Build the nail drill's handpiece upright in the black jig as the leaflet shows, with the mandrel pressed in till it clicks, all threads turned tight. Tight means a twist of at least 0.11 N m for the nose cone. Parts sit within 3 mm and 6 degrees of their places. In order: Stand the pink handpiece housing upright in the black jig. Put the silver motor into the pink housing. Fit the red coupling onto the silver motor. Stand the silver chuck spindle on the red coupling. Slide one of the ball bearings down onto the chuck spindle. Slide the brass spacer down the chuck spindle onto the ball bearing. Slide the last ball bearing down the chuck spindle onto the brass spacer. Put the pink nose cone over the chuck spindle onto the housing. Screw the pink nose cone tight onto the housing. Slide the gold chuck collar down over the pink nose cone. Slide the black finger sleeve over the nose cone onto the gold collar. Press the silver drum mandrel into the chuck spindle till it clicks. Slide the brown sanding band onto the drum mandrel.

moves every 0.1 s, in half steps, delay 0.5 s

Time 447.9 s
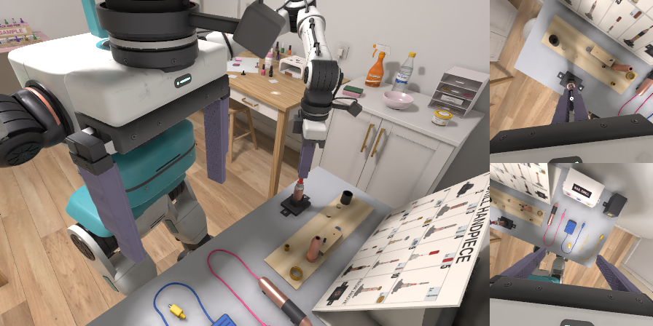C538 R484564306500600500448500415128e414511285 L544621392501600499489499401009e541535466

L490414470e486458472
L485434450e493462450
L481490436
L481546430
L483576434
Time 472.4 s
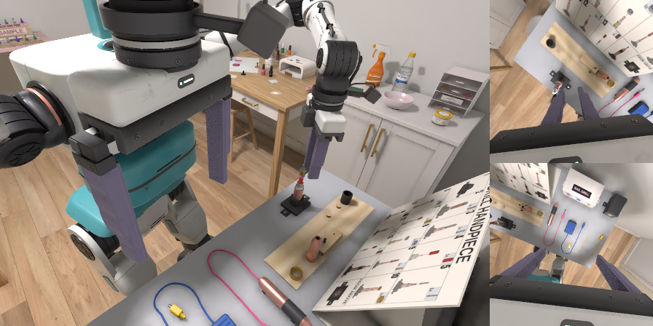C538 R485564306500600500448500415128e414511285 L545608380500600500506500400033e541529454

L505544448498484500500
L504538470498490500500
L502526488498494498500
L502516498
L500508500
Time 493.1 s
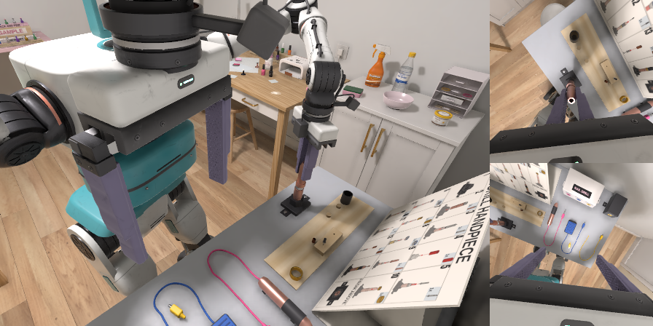C538 R485564306500600500448500415128e414511285 L544621392500600500532500405021e542536465

hold
L500502500
L500504500
L500504500
hold
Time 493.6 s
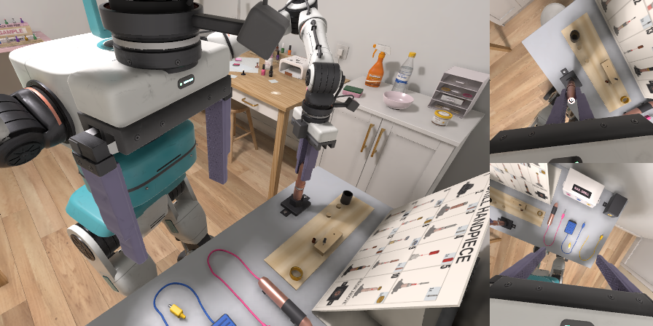C538 R485564306500600500448500415128e414511285 L544622393500600500532500405021e542536466

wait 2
L500504502500492500500
L500504502500454500500
L500504502500414500500e496488496
L500504500500396500500
L500500498500400500500
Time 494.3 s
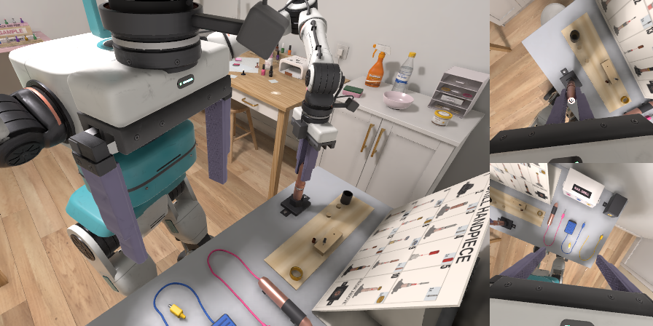C538 R485564306500600500448500415128e414511285 L544622393500600500532500405021e542536465

L500498500500438500500
hold
hold
L500500500500500500500
hold
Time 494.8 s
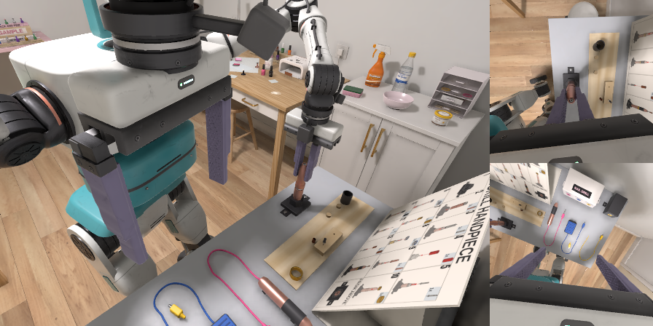C538 R485564306500600500448500415128e414511285 L544623393500600500582500443021e541534465

L500500500500502500500
L500502500500516500500
L500504500500530500500
L500504500500538500500e500500500
L500504500500544500500
L500502500500566498500
L500502500500592498500
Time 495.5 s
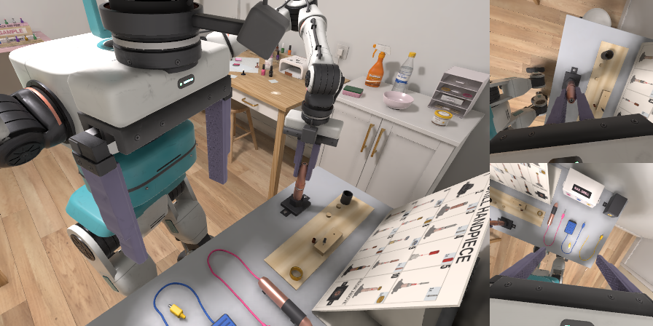C538 R485564306500600500448500415128e414511285 L544622393500600500591500458021e541534465

L502502500500604500500e502510502
L502502500500606500500
L500502500500608500500
L500502500500608498500e504510500
L500502500500606498500
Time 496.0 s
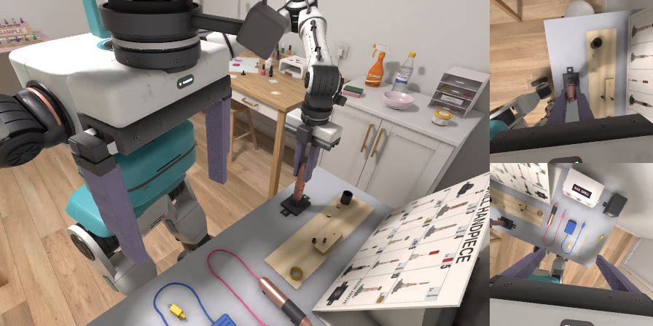C538 R485564306500600500448500415128e414511285 L544623393500600500565500424021e542535465

L502502500502606500500
L502502500502608500500e502508500
L500502500500608500500
L500502502500606498500
L500502502500606498500e502508502
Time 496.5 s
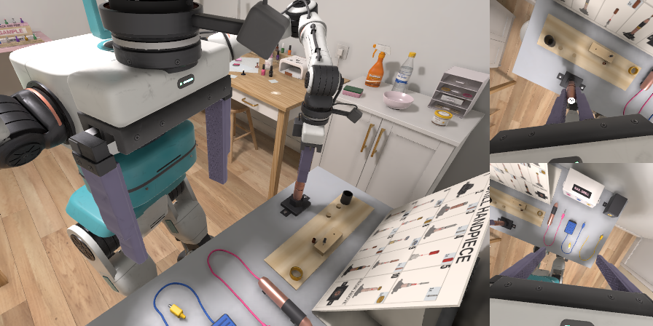C538 R485564306500600500448500415128e414511285 L544623393500600500480500402021e542538466

L502502500500608500500
L502502500502608500500e502504498
L502502500500606498500
L502502502500606498500
L502502502500608498500e502508500
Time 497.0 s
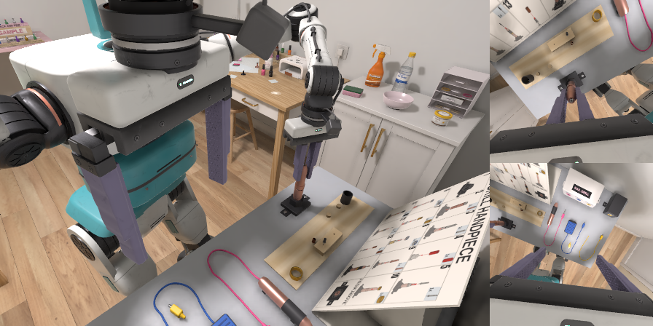C538 R485564306500600500448500415128e414511285 L544623393500600500406500465021e543542467

L502502500500608498500
L502502500500606498500
L502502500500606498500e500504500
L502502500500606498500
L502502500500608498500
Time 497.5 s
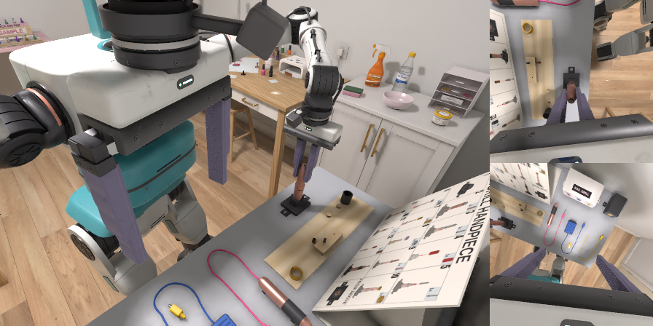C538 R485564306500600500448500415128e414511285 L543623393499600500428500569021e544544467

L502502500500608498500e502506498
L502502500500606500500
L502502500500606500500e500502500
L502502500500600498500
L502502500500562498500
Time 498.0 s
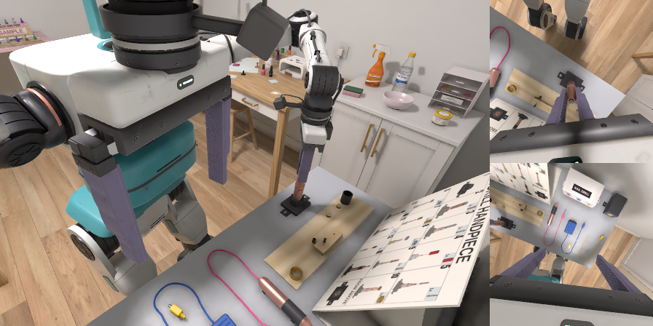C538 R485564306500600500448500415128e414511285 L543623393500600500521500598021e544546467

L502502500500522500500
hold
hold
L502502500500498498512
hold
